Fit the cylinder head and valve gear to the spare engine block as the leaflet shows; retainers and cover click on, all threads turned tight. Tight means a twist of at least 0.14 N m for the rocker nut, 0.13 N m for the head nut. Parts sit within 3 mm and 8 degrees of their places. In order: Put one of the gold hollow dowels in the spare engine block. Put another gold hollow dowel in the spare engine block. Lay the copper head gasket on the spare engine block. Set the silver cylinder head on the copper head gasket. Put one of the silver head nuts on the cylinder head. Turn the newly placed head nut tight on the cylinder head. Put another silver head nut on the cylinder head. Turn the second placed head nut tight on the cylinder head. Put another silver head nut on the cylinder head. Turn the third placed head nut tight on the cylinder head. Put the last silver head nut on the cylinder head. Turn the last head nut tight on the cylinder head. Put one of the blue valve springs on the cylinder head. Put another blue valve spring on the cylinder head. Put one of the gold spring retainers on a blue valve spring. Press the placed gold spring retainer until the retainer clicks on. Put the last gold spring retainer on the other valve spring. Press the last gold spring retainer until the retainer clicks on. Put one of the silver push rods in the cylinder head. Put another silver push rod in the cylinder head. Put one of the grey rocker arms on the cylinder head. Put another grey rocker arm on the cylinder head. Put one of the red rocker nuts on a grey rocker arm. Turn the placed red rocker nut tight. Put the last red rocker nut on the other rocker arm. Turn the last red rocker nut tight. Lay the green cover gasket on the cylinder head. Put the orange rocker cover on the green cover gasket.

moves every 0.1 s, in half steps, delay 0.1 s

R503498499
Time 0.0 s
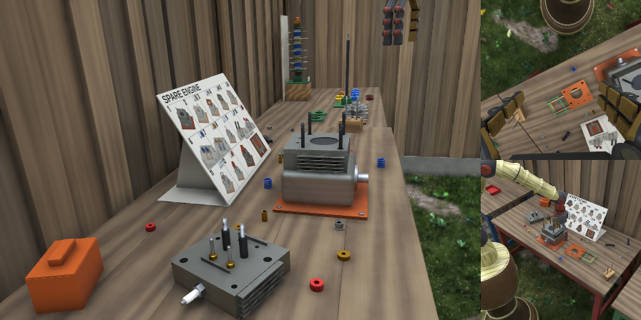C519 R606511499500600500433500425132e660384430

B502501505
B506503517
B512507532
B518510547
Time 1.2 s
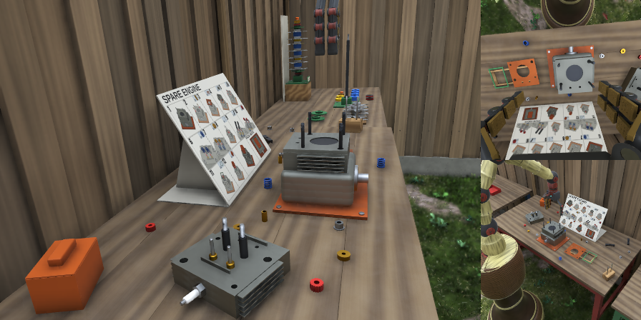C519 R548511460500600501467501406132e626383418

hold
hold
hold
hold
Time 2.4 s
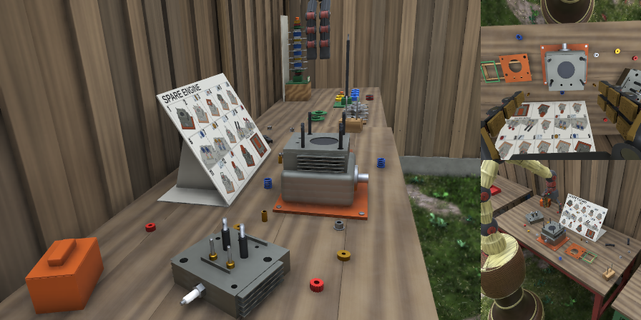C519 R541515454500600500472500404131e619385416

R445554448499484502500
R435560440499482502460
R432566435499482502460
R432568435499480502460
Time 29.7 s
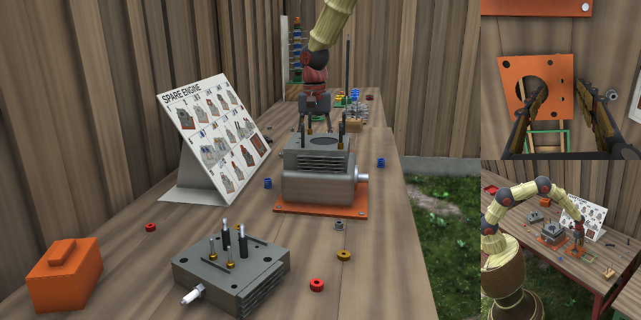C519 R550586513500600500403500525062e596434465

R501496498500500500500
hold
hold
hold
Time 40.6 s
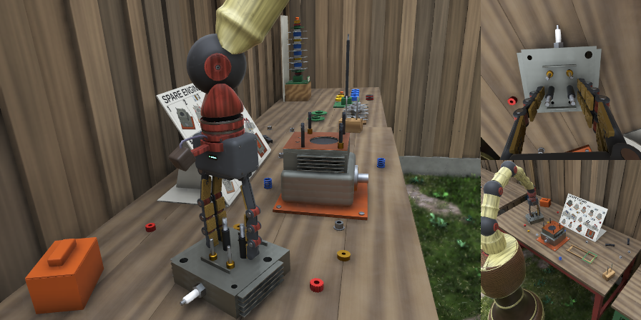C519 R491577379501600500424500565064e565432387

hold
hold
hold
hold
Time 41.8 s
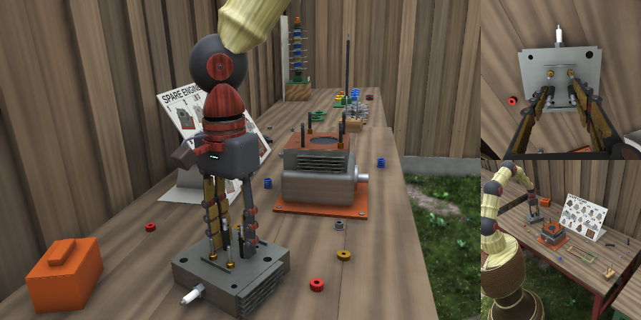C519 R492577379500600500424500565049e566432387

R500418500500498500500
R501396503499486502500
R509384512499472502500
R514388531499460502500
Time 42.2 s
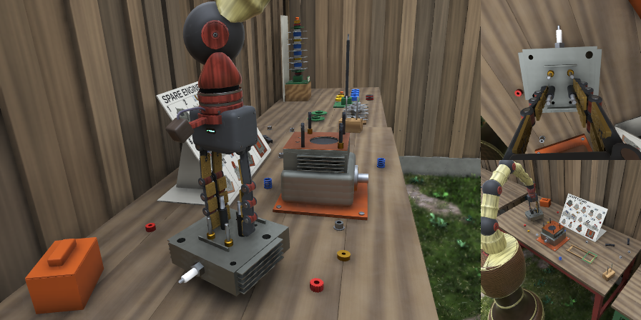C519 R492564379501600500421500562049e570424388

R523400547499450502500
R531416562498448499500
R534424570498448499500
R536432575499448502500
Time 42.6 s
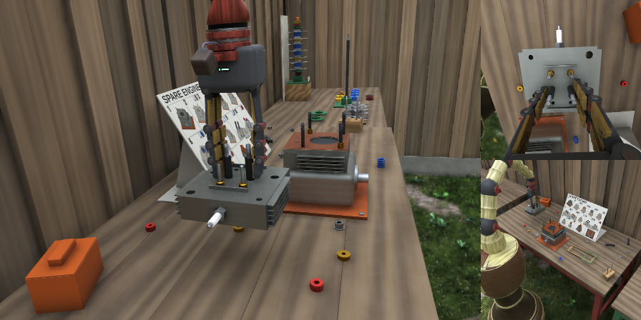C519 R497545388500600500405500531049e580410393

R540436576499446502500
R541440579500446500500
R543446582500448500500
R542450583500448500500
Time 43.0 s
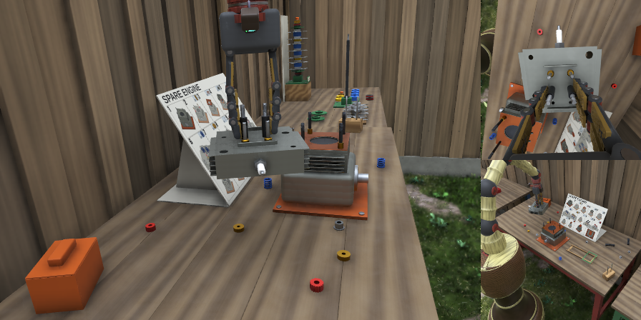C519 R505533405500600500400500491049e590401400

R543452586500448500500
R543454586500448500500
R545456587500448500500
R545458587500448500500
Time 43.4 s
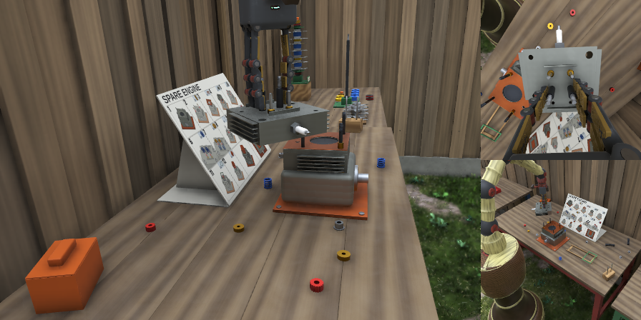C519 R513525423499600500412500452049e599395408

R545462587501448498500
R544470589501448498500
R544478589498448499500
R541496579498452499500
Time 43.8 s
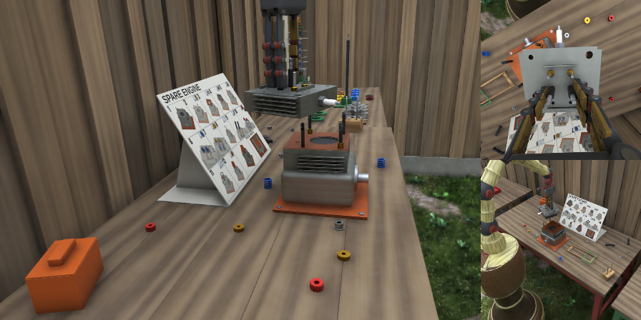C519 R524519444500600500442500419049e608391416

R534510565500458500500
R522520540503470499500
R509520516501482498500
R504514501501492498500
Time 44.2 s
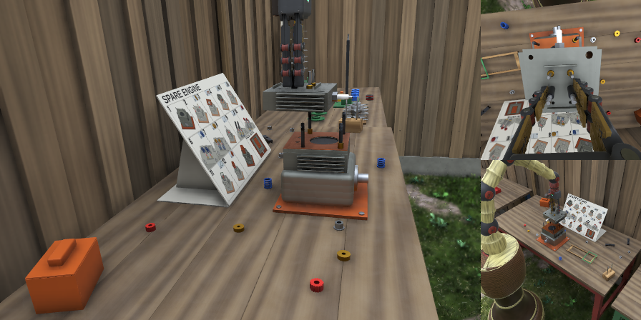C519 R530523456499600500467500406049e608393420

R501504498
R503494499500500500500
hold
hold
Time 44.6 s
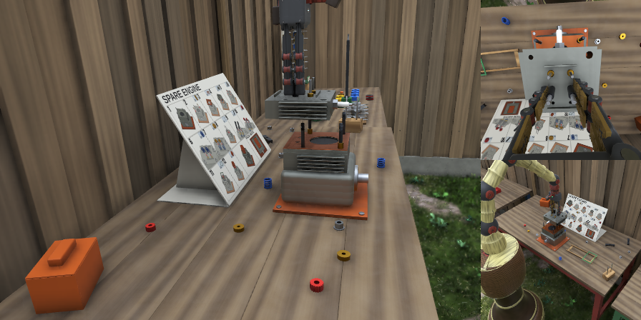C519 R530526456500600500469500405049e607393421

hold
R510490497499500497500
R517490494
R531492490499498497500
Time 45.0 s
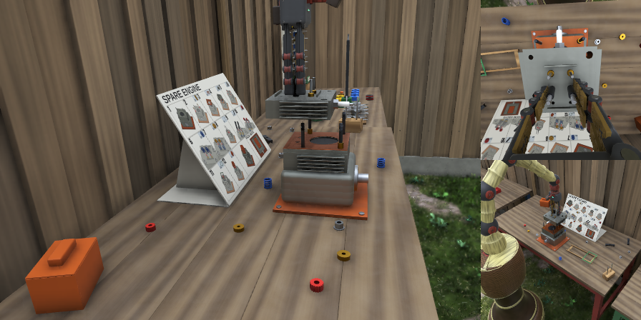C519 R531526456500600500469500405049e608393420

R539492487499498497500
R534490489
R522490493499500496500
R510494497
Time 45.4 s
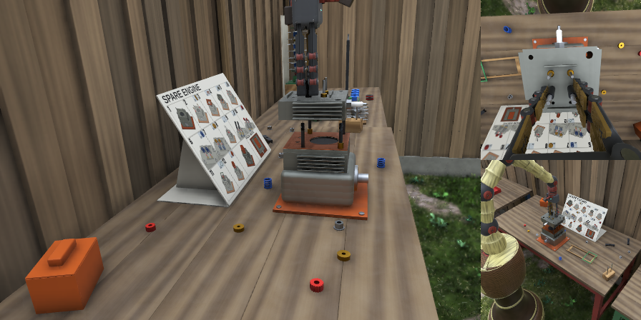C519 R537527453501600500470500405049e611391419

R504498499
R502498501
R504496501
R504498499
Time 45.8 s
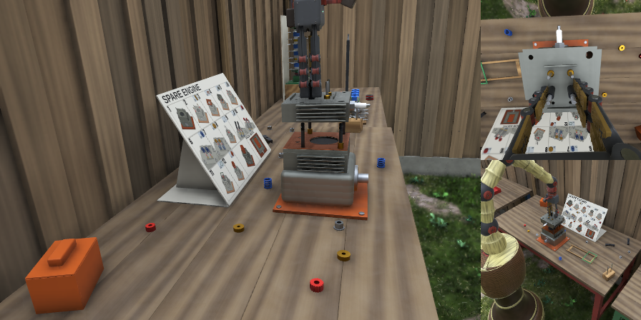C519 R538528453503600500470501405049e610392419

R503500499
R503502499
R502502501
hold
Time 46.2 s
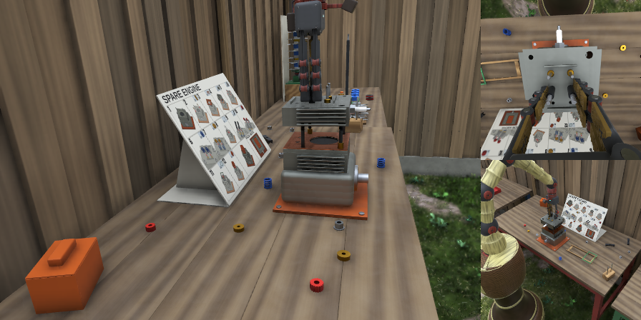C519 R538530453502600500470501405049e609392420

hold
hold
hold
R503500499
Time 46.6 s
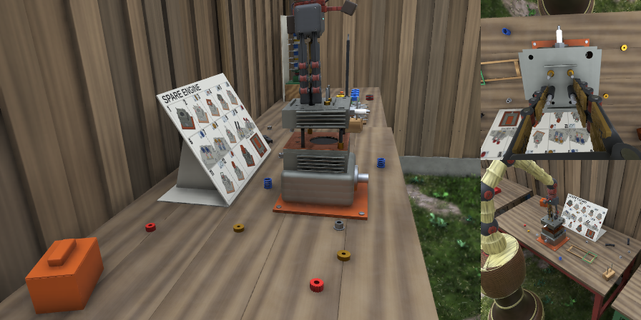C519 R538531453503600500470501405049e609393420

R503514499
R503524499
R502524501
R502516501
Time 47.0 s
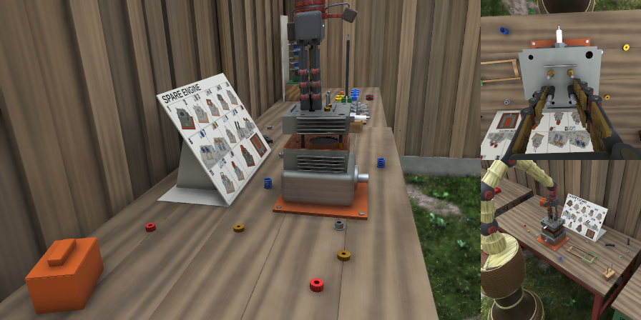C519 R538536453502600500470501405049e607395421

R504508499
R504504499
R504506499
R502506501
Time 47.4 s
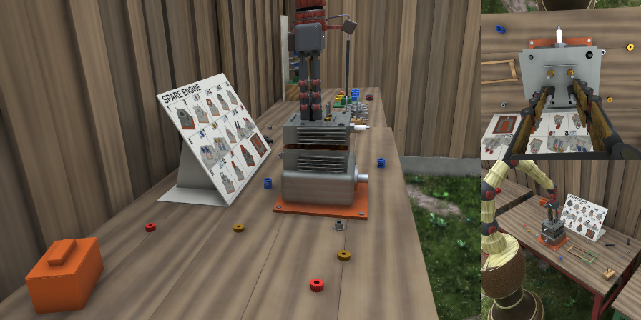C519 R538540453502600500470501405049e604397422

R502504501e485506507
R503498499
R503496499
hold
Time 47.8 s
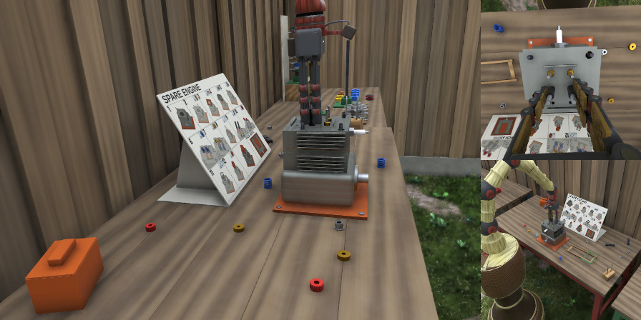C519 R538543453502600500470501405049e603397423

hold
R503504499499500502513
hold
R503504499500500500500
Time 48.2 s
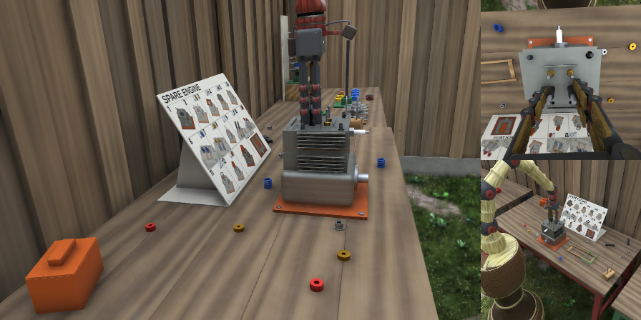C519 R538543453501600500470500405049e603397423

hold
hold
hold
hold
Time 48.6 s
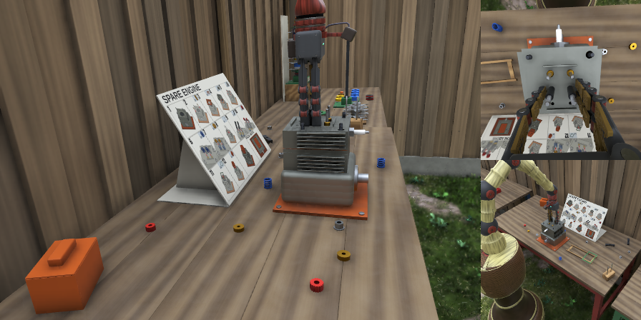C519 R538544453502600500470501405062e602398423

hold
hold
R502496501
hold
hold
